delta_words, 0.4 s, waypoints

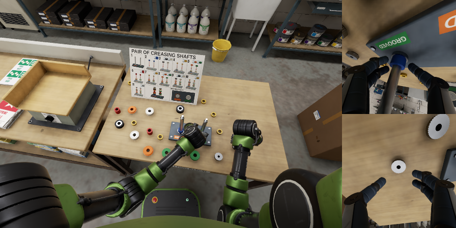R 377 776 297, 4 98 19, -97 -1 26, 56, tips 0 -37 145, 12 36 146, -12 36 146. L 170 807 371, 52 80 29, -69 19 70, 40, tips 0 28 145, 12 -30 147, -12 -28 146. Base. Head 0 58. Camera 857, 0 85 52, 100 0 0

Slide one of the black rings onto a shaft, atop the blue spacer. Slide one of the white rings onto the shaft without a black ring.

R left 4 away 6 tipleft 1 open 8t500495500i500506500m500506500 L left 3 up 6 near 4 open 3t500502500i500501500m500498500 B500500500
